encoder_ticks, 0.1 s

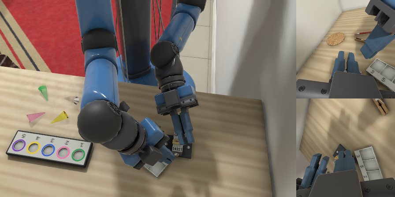R joints 17 35 81 37 -108 -9, 660 -257 79, 21 53 -82, 17 -85 -51, 2. L joints -46 26 79 -46 -46 19, 649 -200 97, 92 -22 -33, -35 -83 -43, 9. Torso joints 576. Camera 840 -395 635, -51 25 -82, 45 89 0
2245,2447,2969,2472,822,1940,2,1520,2339,2952,1529,1519,2264,9,576

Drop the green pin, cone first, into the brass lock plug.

2218,2509,2868,2476,846,2043,4,1537,2330,2934,1484,1610,2258,9,576
